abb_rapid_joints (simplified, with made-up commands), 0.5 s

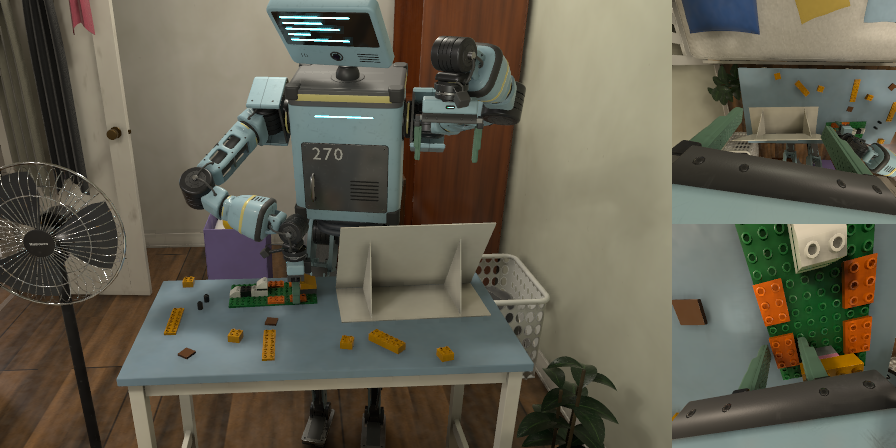R joints 69 31 -97 109 54 -77 -21, 327 -107 23, 0 0 -100, -97 -25 0, 39. L joints 122 35 -81 68 98 -115 36, 530 281 513, 0 0 -100, 0 -100 0, 110. Torso joints 500. Base. Camera 1725 229 828, -92 -14 -38, -15 99 0
T_ROB_R: MoveAbsJ [68.6,31.2,-97.4,108.7,54.2,-77.1,-21.2], v10, fine, tool0;
T_ROB_R: g_MoveTo 39.0;
T_ROB_L: MoveAbsJ [121.9,35.3,-80.9,68.2,98.5,-115.0,36.0], v10, fine, tool0;
T_ROB_L: g_MoveTo 110.0;
Set_torso [500.2];
Set_base [0.0,0.0,0.0];

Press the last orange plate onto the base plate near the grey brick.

T_ROB_R: MoveAbsJ [69.9,31.9,-96.5,111.1,55.6,-79.0,-20.6], v40, fine, tool0;
Set_base [-0.1,0.1,0.0];
